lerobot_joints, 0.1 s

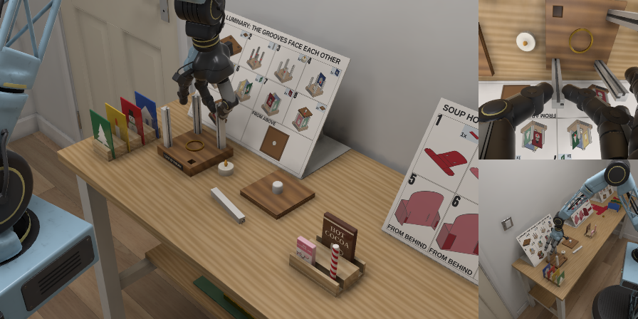R joints 0 29 3 113 -4 28 -70, 708 30 141, 18 0 -98, 24 97 5, 10, tips 0 -19 175, 30 94 176, 0 15 178, -30 95 176. Torso joints 515. Camera -317 -746 875, 68 47 -57, 57 -82 -1
{"j1.pos": -0.1, "j2.pos": 29.2, "j3.pos": 3.2, "j4.pos": 112.6, "j5.pos": -3.9, "j6.pos": 28.1, "j7.pos": -69.8, "grip.pos": 7, "thumb_x.pos": 0.0, "thumb_y.pos": -18.5, "thumb_z.pos": 175.3, "index_x.pos": 30.3, "index_y.pos": 94.4, "index_z.pos": 175.9, "middle_x.pos": 0.0, "middle_y.pos": 14.7, "middle_z.pos": 177.7, "ring_x.pos": -30.3, "ring_y.pos": 95.0, "ring_z.pos": 176.2, "t1.pos": 514.8}

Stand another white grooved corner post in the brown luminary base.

{"j1.pos": -0.1, "j2.pos": 30.1, "j3.pos": 3.2, "j4.pos": 112.8, "j5.pos": -4.0, "j6.pos": 27.1, "j7.pos": -69.7, "grip.pos": 0, "thumb_x.pos": 0.0, "thumb_y.pos": -8.6, "thumb_z.pos": 171.8, "index_x.pos": 30.3, "index_y.pos": 94.1, "index_z.pos": 176.1, "middle_x.pos": 0.0, "middle_y.pos": -1.5, "middle_z.pos": 171.1, "ring_x.pos": -30.3, "ring_y.pos": 95.3, "ring_z.pos": 176.2, "t1.pos": 514.9}
